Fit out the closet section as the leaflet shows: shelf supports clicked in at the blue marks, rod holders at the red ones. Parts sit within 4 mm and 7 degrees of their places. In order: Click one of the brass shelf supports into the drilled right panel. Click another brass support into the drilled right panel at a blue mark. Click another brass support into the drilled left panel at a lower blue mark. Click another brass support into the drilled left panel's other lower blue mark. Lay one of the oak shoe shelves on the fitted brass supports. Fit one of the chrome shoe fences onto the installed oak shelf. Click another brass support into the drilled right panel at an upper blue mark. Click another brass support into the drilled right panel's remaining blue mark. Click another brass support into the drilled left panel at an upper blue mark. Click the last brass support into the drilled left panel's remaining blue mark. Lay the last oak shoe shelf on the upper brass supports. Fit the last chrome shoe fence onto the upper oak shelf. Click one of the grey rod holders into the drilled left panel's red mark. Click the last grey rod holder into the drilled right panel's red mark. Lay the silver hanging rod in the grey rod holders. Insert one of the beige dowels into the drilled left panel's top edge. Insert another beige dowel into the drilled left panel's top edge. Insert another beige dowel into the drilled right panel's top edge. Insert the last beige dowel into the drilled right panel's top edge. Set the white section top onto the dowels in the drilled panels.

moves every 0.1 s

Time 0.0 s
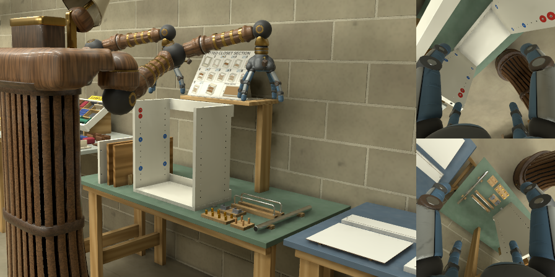C510 R553545763500600500428500569195t500390679i609500679m500609679r391500679e457502793 L447546855500600500572500431195t500610679i610500679m500390679r390500679e348497882

R499499499 L499499499
R499496499 L499496499
R499490499e503493500 L499490499e503493500
R499483499e503485500 L499483499e503485501
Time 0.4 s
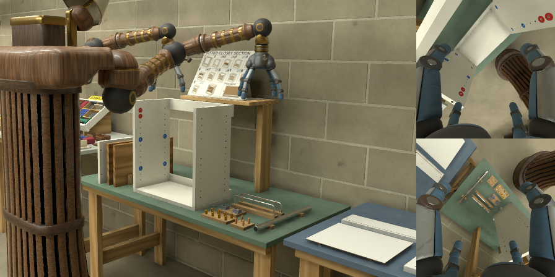C510 R553542763500600500428500569195t500390679i609500679m500609679r391500679e457500793 L447543855500600500572500431195t500610679i610500679m500390679r390500679e348495882

R499480498e503482500 L499480498e503482501
R499485498e503487500 L499484498e503486501
R499492499 L499492499
hold
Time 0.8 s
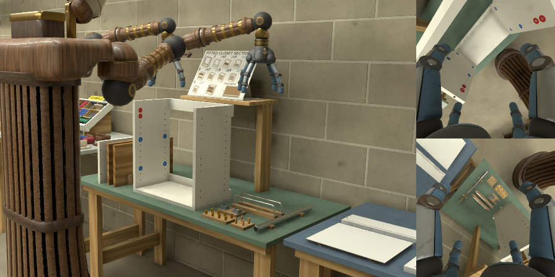C510 R553537763500600500428500569195t500390679i609500679m500609679r391500679e457494793 L446538855500600500572500431195t500610679i610500679m500390679r390500679e348488882

hold
hold
hold
hold
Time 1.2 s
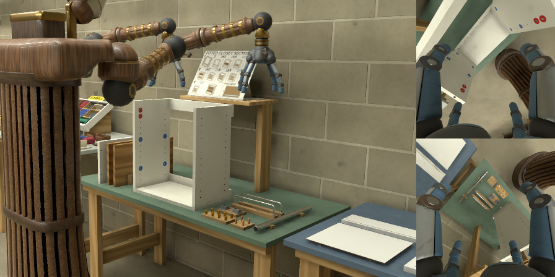C510 R553537763500600500428500569195t500390679i609500679m500609679r391500679e457494793 L447538855500600500572500431195t500610679i610500679m500390679r390500679e348488882

B500504501
B501511502
L498499501 B501520503
B501529505
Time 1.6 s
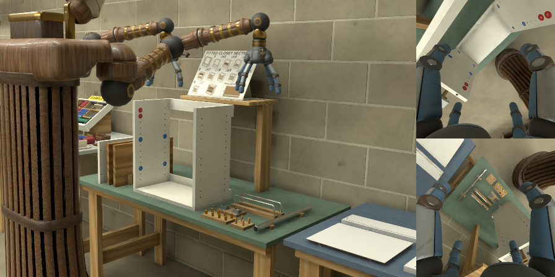C510 R549538768499600500427499569195t500390679i609500679m500609679r391500679e453494797 L442537860499600500573501432195t500610679i610500679m500390679r390500679e344488885

B502538507
B503545508
B503550508
B503555509
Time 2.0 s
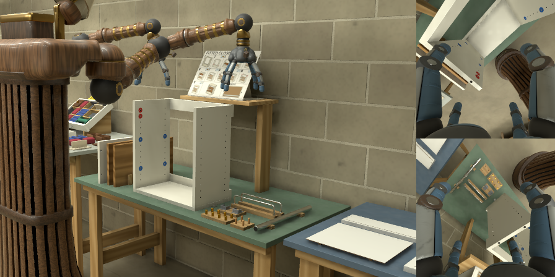C510 R533537789500600500426500567195t500390679i609500679m500609679r391500679e438494814 L424537878500600500575500433195t500610679i610500679m500390679r390500679e327488899

B503559510
B503561510
B502562511
B502561511
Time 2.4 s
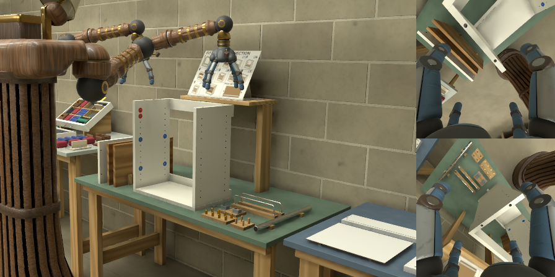C510 R512537815500600500423500564195t500390679i609500679m500609679r391500679e417494836 L400537900500600500577500436195t500610679i610500679m500390679r390500679e303488918

B503559511
B503557510
B503552509
B502546508
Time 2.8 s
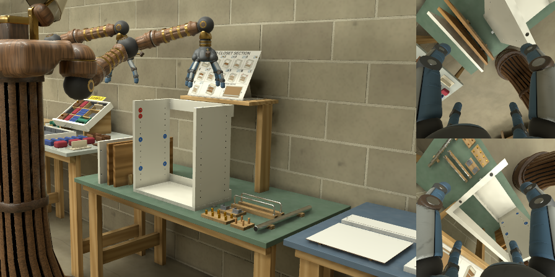C510 R491537838500600500421500562195t500390679i609500679m500609679r391500679e396494856 L377537919500600500579500438195t500610679i610500679m500390679r390500679e279488934

B502540507
B502532505
B501523504
B501514503
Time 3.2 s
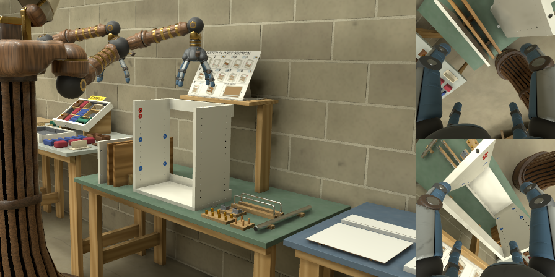C510 R481537849500600500421500561195t500390679i609500679m500609679r391500679e383494867 L365537929500600500580500440195t500610679i610500679m500390679r390500679e266488944

B501506501
hold
hold
hold
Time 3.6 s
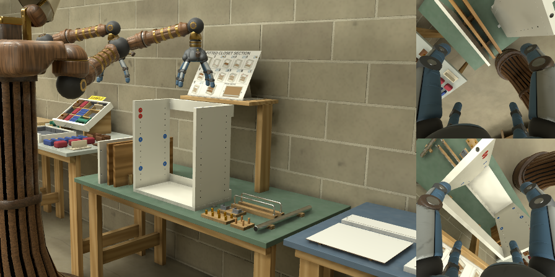C510 R481537849500600500421500561195t500390679i609500679m500609679r391500679e382494869 L366537929500600500580500439195t500610679i610500679m500390679r390500679e264488945

hold
hold
hold
hold
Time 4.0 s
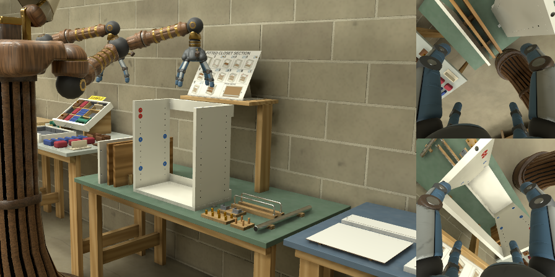C510 R481537850500600500420500561195t500390679i609500679m500609679r391500679e382494869 L365537929500600500580500440195t500610679i610500679m500390679r390500679e264488945

hold
R502498489495498503500t500503500i498500500m500498500r502500500 L497501503495498498500t500497500i497500500m500503500r503500500
R504497479490495506500t500508500i492500500m500492500r508500500 L494503509490495495500t500492500i491500500m500509500r509500500
R506496471485492508500t500512500i488500500m500488500r512500500 L492506516485493492500t500488500i488500500m500512500r512500500
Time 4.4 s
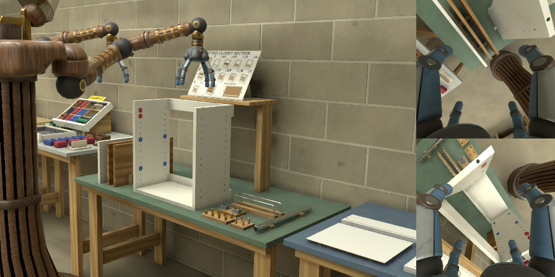C510 R482536843494599489417501556187t500397679i603500679m500603679r397500679e386495867 L364538932505599490582490444187t500604679i603500679m500397679r397500679e261492947

R508495464481490510500t500510500i489500500m500489500r511500500 L490507519481492489500t500490500i489500500m500511500r511500500
R509494460479489511500t500507500i489500500m500489500r511500500 L488508519478491488500t500492500i489500500m500511500r511500500
R510494458478489512500t500505500i489500500m500489500r511500500 L489507519478490487500t500495500i489500500m500511500r511500500
R510494458478489512500t500505500i489500500m500489500r511500500 L490506518479490486500t500495500i489500500m500511500r511500500
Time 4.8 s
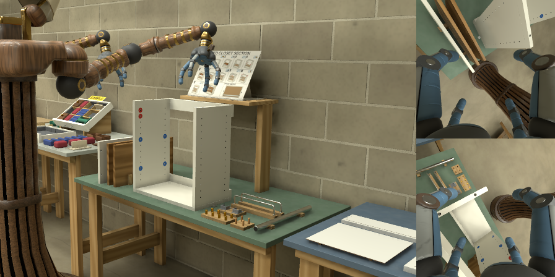C510 R486533824482588456409501541162t500407679i589500679m500589679r411500679e398501864 L360542940527588461584459465162t500593679i589500679m500411679r411500679e246511954

R511494458477489512500t500506500i489500500m500489500r511500500 L491505516479490486500t500494500i489500500m500511500r511500500
R511493458477489511500t500507500i489500500m500489500r511500500 L491504516480489485500t500492500i489500500m500511500r511500500
R511493459477489511500t500508500i489500500m500489500r511500500 L492503516480489485500t500492500i489500500m500511500r511500500
R512493460476488511500t500509500i489500500m500489500r511500500 L492503516480488485500t500491500i488500500m500512500r512500500
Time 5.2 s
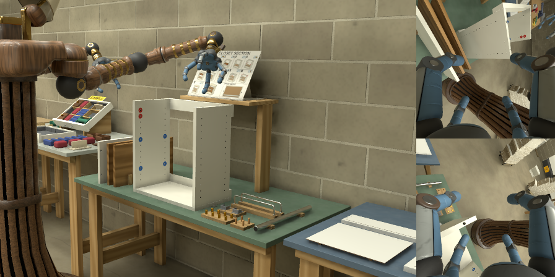C510 R491529805478564426403495525139t500416679i575500679m500575679r425500679e406512863 L358542947552564443575434495139t500583679i575500679m500425679r425500679e231534955

R513492461476488511500t500509500i489500500m500489500r511500500 L493503516481488485500t500491500i488500500m500512500r512500500
R513491462476489512500t500509500i488500500m500488500r512500500 L494502516482487485500t500491500i488500500m500512500r512500500
R514490462476490512500t500509500i488500500m500488500r512500500 L495502516482486485500t500491500i488500500m500512500r512500500
R516490463476490512500t500509500i488500500m500488500r512500500 L496502517482485485500t500491500i488500500m500512500r512500500
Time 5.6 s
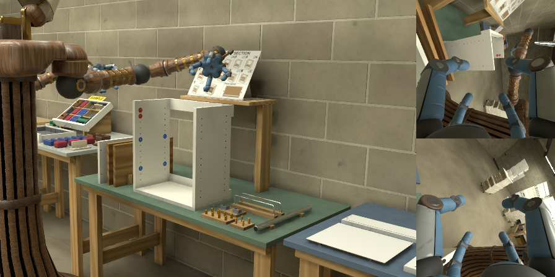C510 R497524788482530406402483513113t500428679i561500679m500561679r439500679e409527864 L356543956575533443556423530112t500571679i560500679m500440679r440500679e220558951

R517488465476490512500t500511500i487500500m500487500r513500500e503539500 L498503518483484486500t500489500i488500500m500512500r512500500
R518485468476492512500t500512500i487500500m500487500r513500500e506539496 L498503518483483486500t500488500i487500500m500513500r513500500
R520483471475493513500t500512500i487500500m500487500r513500500e508540493 L498503518484483486500t500488500i487500500m500513500r513500500
R521482475475495513500t500513500i487500500m500487500r513500500 L499503517484482487500t500487500i487500500m500513500r513500500
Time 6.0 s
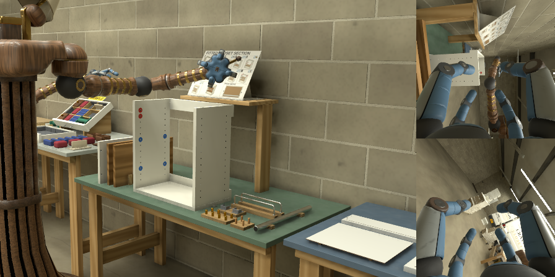C510 R506516775490492401406467512083t500443679i546500679m500546679r454500679e412543862 L356543965592503461528426561082t500556679i545500679m500455679r455500679e212581941

R521480478475496513500t500513499i487500499m500487499r513500499 L500503516484482487500t500487500i488500500m500512500r512500500
R519478479476495514500t500513499i487500499m500487499r513500499 L499501516485482487500t500487500i494500500m500506500r506500500
R516479481476494515500t500513500i487500500m500487500r513500500 L498500516485482487500t500487500i495500500m500505500r505500500
R511478484477493516500t500511500i488500500m500488500r512500500 L495500516485482486500t500497499i495500498m500505498r505500498
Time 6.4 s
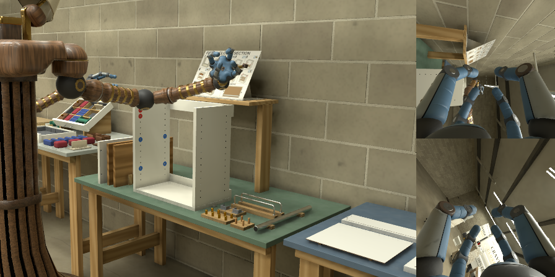C510 R514505767502457410414453521050t500460679i530500679m500530679r470500679e416559857 L356543974597478489495441581056t500540679i536500679m500464679r464500679e209599929

R506479486478492517500t500512500i495500500m500495500r505500500 L493501517485481485500t500491496i483500493m500517493r517500493
R501479488479491518500t500512500i495500500m500495500r505500500 L492503517485481485500t500495500i499500500m500500499r501500500
R497479490480490519500t500506500i498500499m500498499r502500499 L491506517486482486500t500492498i493500497m500507497r507500497
R494481493482489519500t500505497i488500495m500488495r512500495 L490510518486481486500t500488495i487500493m500513493r513500493
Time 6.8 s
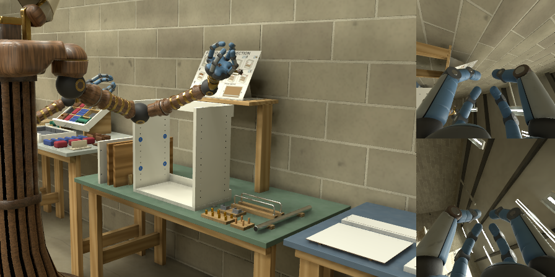C510 R516496763524438426425439527033t500472679i525500679m500525679r475500679e410577854 L352544983590461519465462586043t500534678i528500677m500471676r472500677e211615915

R492485495484490518500t500502500i499500500m500499500r501500500 L490513517487482487500t500501501i504500502m500496502r496500502
R493491497490493512500t500503499i497500499m500497499r503500499 L494509509492489492500i512500505m500489505r488500505
Rt500509496i489500494m500489494r511500494 Li514500506r486500506
Rt500500501i503500501m500503501r497500501
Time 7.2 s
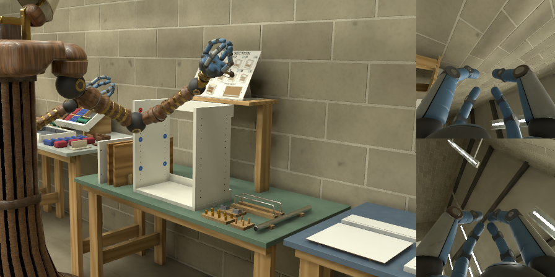C510 R515492762543434439435430530016t500479676i515500674m500515674r485500674e406588851 L349548988580454539447478582048t500534679i534500679m500467678r466500679e214622908

Rt500499501i501500501m500501501r499500501
Rt500503499i495500498m500495498r505500498
Rt500500501i505500502m500505502r495500502 L499499498
R498499497
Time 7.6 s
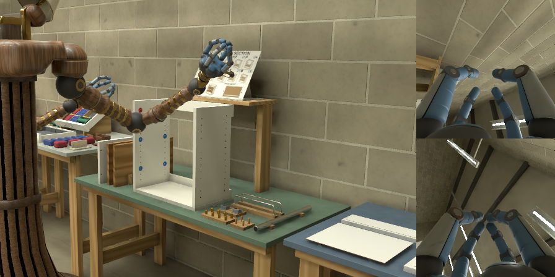C510 R515492762543433439435431530020t500478677i518500676m500518676r482500676e406588851 L349548989580454539447478582049t500535679i535500679m500466679r465500679e213622908

R498499496
R498499497
hold
hold
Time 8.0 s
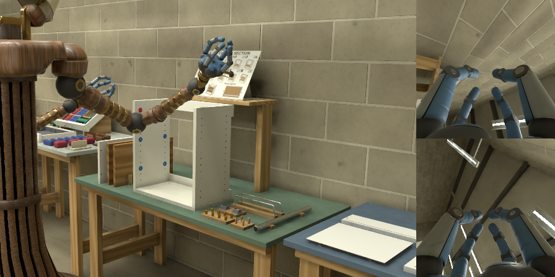C510 R514491762543433439434431530027t500476679i523500678m500523678r477500678e406589851 L349548988580454539447478582049t500535679i535500679m500466679r465500679e213622908

R499500498499500501500 L498500500499499500500
R499501496494497506500e498518489 L493504505495493496500
R498502494489494511500 L488508510491488492500
R499507492487493513500 L484508511489486492500
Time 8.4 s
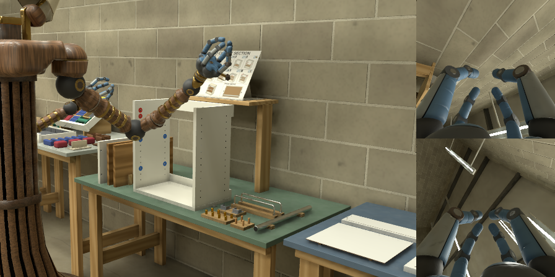C510 R514492761553433449441427534027t500476679i524500679m500523678r477500679e406597845 L345551993571453553436490577049t500535679i535500679m500466679r465500679e213624906

R501513491486494513500 L480504511489486493500
R503517492486494512500e501553436 L478502511489487493500
R504520492486494511500e499547434 L477503512488488494500
R506526493485494510500e495543430 L474504511486488496500
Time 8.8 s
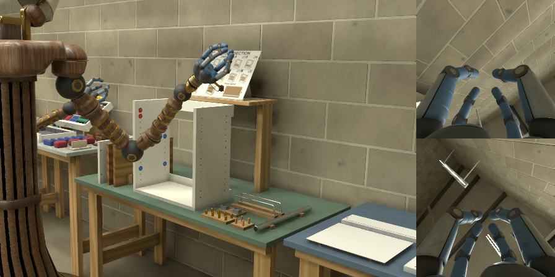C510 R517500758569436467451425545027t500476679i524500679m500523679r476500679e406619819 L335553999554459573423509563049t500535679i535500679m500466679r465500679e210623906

R508531492484494510500e490538430 L470504510485488498500
R509535490483493511500e487532433 L469505509484489500500
R510541490483493511500e483527438 L469508507482490502500
R511547490482493511500e481522447 L468511506480491504500
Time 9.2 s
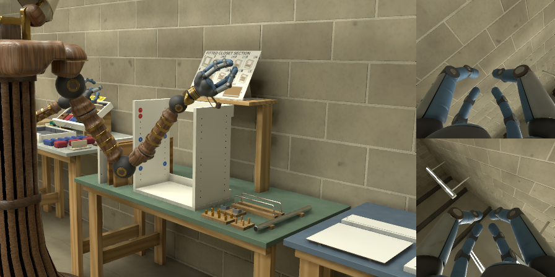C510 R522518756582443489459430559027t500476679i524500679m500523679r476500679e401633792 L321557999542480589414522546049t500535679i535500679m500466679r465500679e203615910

R508550490482493512500e480518454 L466514504479492506500
R505551491482493514500e480515460 L464516502478493508500
R501553492481493516500 L459516499477493508500
R497555492481493519500 L454514496475493508500
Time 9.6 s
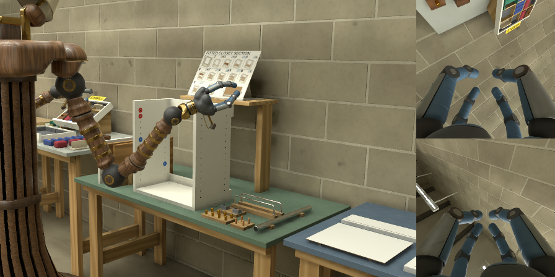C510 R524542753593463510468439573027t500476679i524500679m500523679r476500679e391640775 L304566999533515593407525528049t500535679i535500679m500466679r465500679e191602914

R494557493481494521500 L449510492473493507500
R492556495482494521500 L444506488473493506500
R490555495482495522500 L443503484473494506500
R489554495482495523500 L443502482473495506500
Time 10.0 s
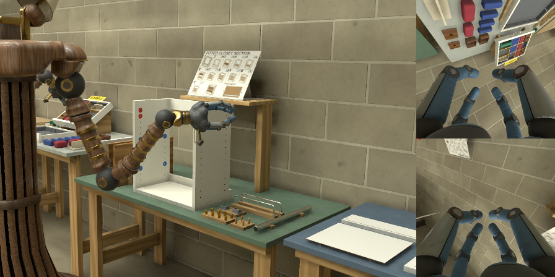C510 R521568751598499522480453586027t500476679i524500679m500523679r476500679e386642769 L279570998521553582403524510049t500535679i535500679m500466679r465500679e179588915

R488553496483495523500 L443502480474495506500e475463497
R487553496484496523500 L444502479474496506500
R486552497484497524500 L446501479474497504500
R485551498483496524500 L449500479475498503500
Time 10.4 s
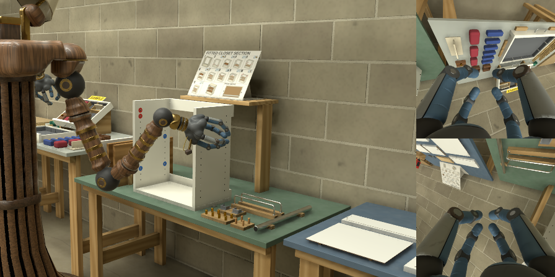C510 R514593750590538523488470595027t500476679i524500679m500523679r476500679e386642767 L254573988513581558402518497049t500535679i535500679m500466679r465500679e169576911

R484551499484496524500 L458498481479499502500e483473492
R484551499484497524500 L470497486484499501500e481468491
R484549499484497523500 L482497491490499500500e486474493
R485546499485497522500 L493498496
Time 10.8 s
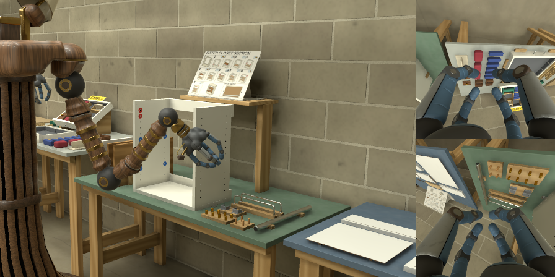C510 R506617750570570514490490599027t500476679i524500679m500523679r476500679e388641767 L242572982511591541401516493049t500535679i535500679m500466679r465500679e161565907

R488539500488498519500 L498499499498500500500
R491528500492499514500
R495516500495499509500 L500499499
R498506499
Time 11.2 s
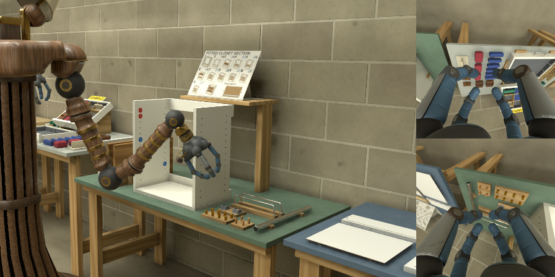C510 R502628750556582507489499599027t500476679i524500679m500523679r476500679e389641767 L242573982511591539401515493049t500535679i535500679m500466679r465500679e161564907

R499501499499500502500
hold
hold
hold
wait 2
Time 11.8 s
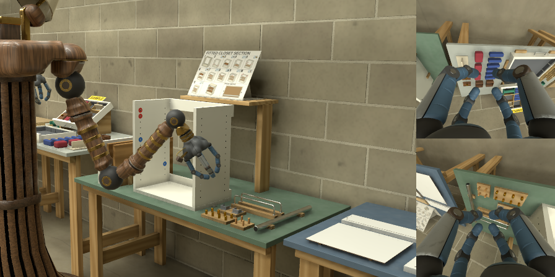C510 R502628750555583506490499599027t500476679i524500679m500523679r476500679e390640767 L242573982511591539401515493049t500535679i535500679m500466679r465500679e161564907

R501501499 L499498498
hold
hold
R501501500 L500499498
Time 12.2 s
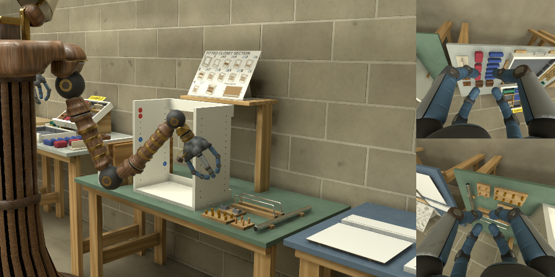C510 R502629750555583506490499599027t500476679i524500679m500523679r476500679e390640767 L242572982511591539401515493049t500535679i535500679m500466679r465500679e161564907

R504510503500500503500
R507520506500501508500
R512531509499502511500
R516540511499502512500
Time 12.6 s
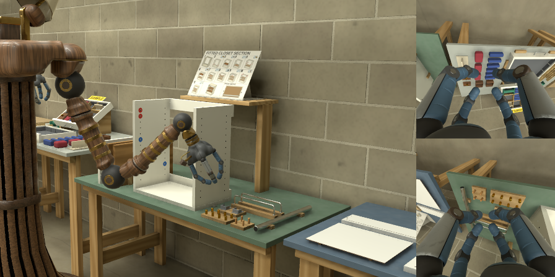C510 R505637753546588505491499600027t500476679i524500679m500523679r476500679e393639768 L242572982511591539401515493049t500535679i535500679m500466679r465500679e161564907

R519546512499502510500
R520547511498503509500
R518546512498503511500
R514542514498502514500
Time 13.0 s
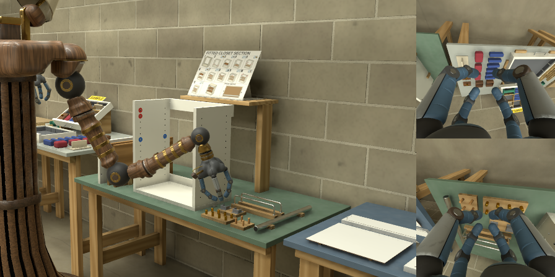C510 R513659759530595502495499600027t500476679i524500679m500523679r476500679e399636771 L242572982511591539401515493049t500535679i535500679m500466679r465500679e161564907

R506530514499502517500
R499516512499502518500
R496506509499502514500
R495502506500501510500
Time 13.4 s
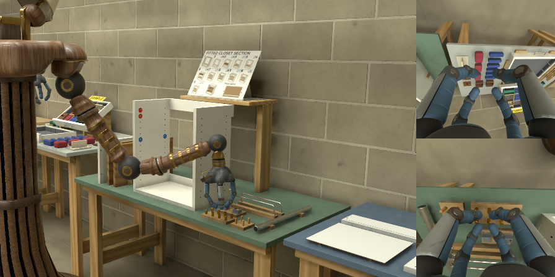C510 R514668764508600500498500600027t500476679i524500679m500523679r476500679e411629772 L242572982511591539401515493049t500535679i535500679m500466679r465500679e161564907

R496500503500500506500
hold
hold
hold
hold
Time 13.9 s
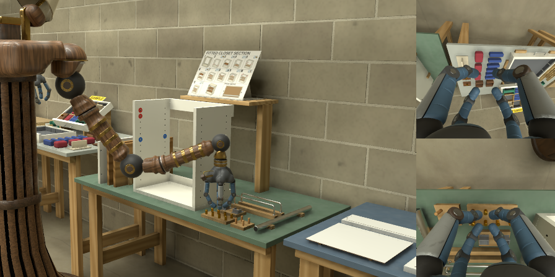C510 R512669765500600500498500600027t500476679i524500679m500523679r476500679e413627773 L242572982511591539401515493049t500535679i535500679m500466679r465500679e160564907

R500511499
R500522499
R500525499501500500500
R500521499
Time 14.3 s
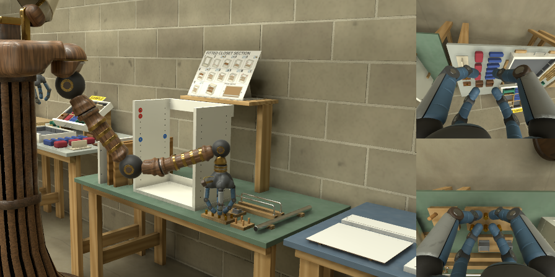C510 R513676765500600500498500600027t500476679i524500679m500523679r476500679e412628772 L242572982511591539401515493049t500535679i535500679m500466679r465500679e161564907

R499513499
hold
L499500499
hold
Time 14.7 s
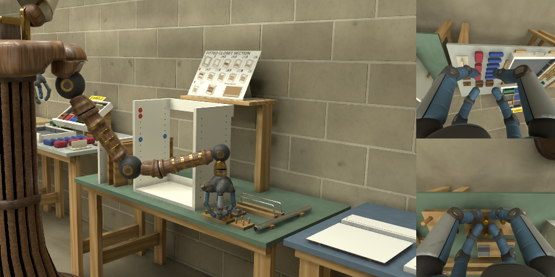C510 R513680765500600501498499600027t500476679i524500679m500523679r476500679e411629772 L242572982511591539401515493049t500535679i535500679m500466679r465500679e161564907

hold
hold
Rt500505500i496500500m500496500r504500500
hold
Rt500505500i495500500m500495500r505500500
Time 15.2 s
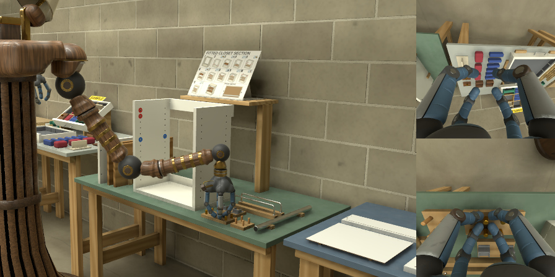C510 R513680765500600501498499600021t500480679i521500679m500521679r479500679e411629772 L242572982511591539401515493049t500535679i535500679m500466679r465500679e161564907

Rt500505500i495500500m500495500r505500500
Rt500505500i495500500m500495500r505500500
Rt500505500i495500500m500495500r505500500
Rt500505500i495500500m500495500r505500500
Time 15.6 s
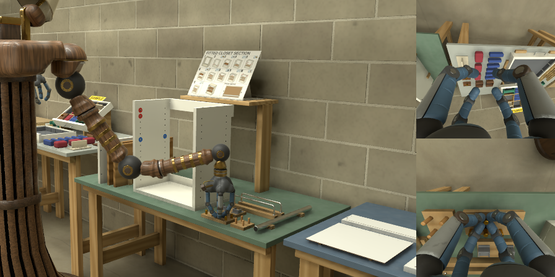C510 R513680765500600501498499600010t500486679i516500679m500515679r485500679e411629772 L242572982511591539401515493049t500535679i535500679m500466679r465500679e161564907

Rt500501500i494500500m500495500r505500500
Rt500500499i500500499m500500499r506500499
Rt500506497i492500495m500491495r508500496
Rt500516491i479500486m500479487r520500487
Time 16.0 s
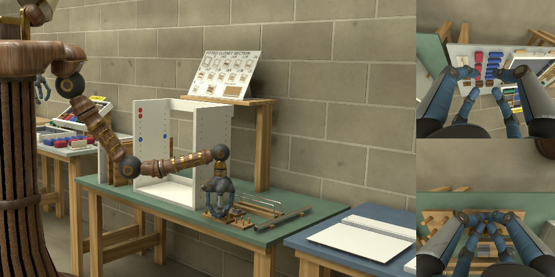C510 R513679765500600501498499600007t500487679i515500679m500514679r488500679e411629772 L242572982511591539401515493049t500535679i535500679m500466679r465500679e161564907

Rt500519489i473500483m500474483r524500483
Rm500475484
hold
hold
hold
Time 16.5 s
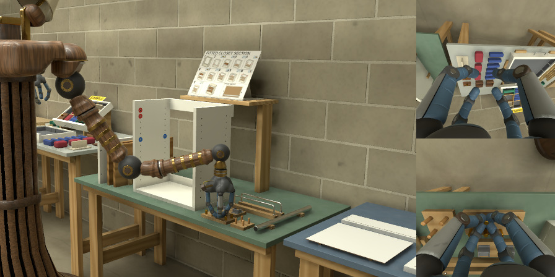C510 R513680765500600501498499600005t500488679i513500679m500513679r488500679e411629772 L242572982511591539401515493049t500535679i535500679m500466679r465500679e160564907

R500491500
R500483500
R499478499
R496478499499500499500
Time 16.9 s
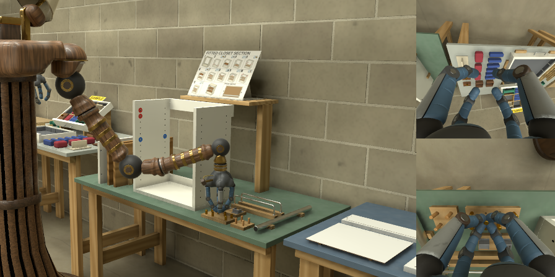C510 R512672765501600500498500600005t500488679i513500679m500513679r488500679e412628772 L242572982511591539401515493049t500535679i535500679m500466679r465500679e161564907

R485480501495498494500
R473485503491495488500t500519488i472500481m500472481r526500481
R465490504488493485500t500521486i469500478m500469478r529500478
R461494505487492484500t500523484i466499475m500466475r532500475
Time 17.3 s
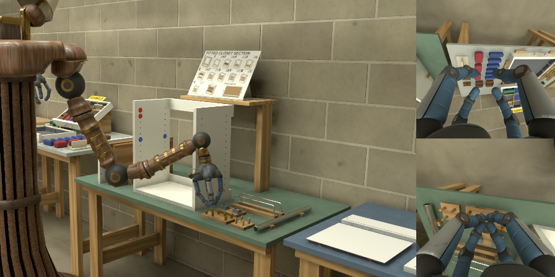C510 R501666766520597486492516598005t500489678i513500679m500513679r489500678e395638774 L242572982511591539401515493049t500535679i535500679m500466679r465500679e161564907

R460498507487492484500r532500476
R458501511486493485500
R457502514486493486500
R454502519485493487500
